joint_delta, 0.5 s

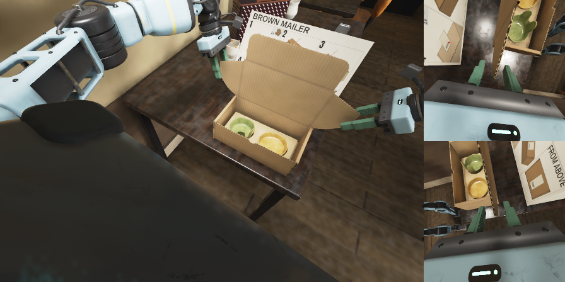R joints 105 20 -72 50 -70 75 -69, 663 -83 179, -3 66 -75, 100 4 0, 40. L joints 113 39 -83 52 -75 85 -76, 648 325 175, -2 -36 -93, -100 -3 3, 40. Torso joints 376. Base. Head 35 57. Camera 183 41 565, 45 31 -84, 58 -82 0

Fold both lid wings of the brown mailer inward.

R497494497499495492501500 L493497500499498491500500 B500500500
